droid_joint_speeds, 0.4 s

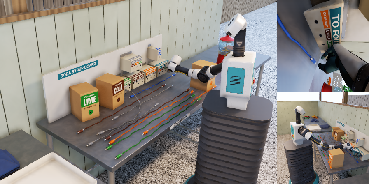R joints 44 28 46 -22 -53 3, 566 -645 54, -23 -63 -74, 93 -36 2, 8, tips 15 30 124, 15 64 126, 6 44 74, -10 40 66, -21 39 60. Torso joints 307. Base. Camera -99 1739 1053, 34 -83 -44, -92 -39 1

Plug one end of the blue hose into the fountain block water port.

[-0.02, -0.01, -0.09, -0.04, 0.10, 0.06, 0.90, 0.000, 0.000, 0.000, 0.000, 0.000, 0.000, 0.000, 0.000, 0.000, 0.000, 0.000, 0.000, 0.000, 0.000, 0.000, 0.000, 0.000, 0.000, 0.000]
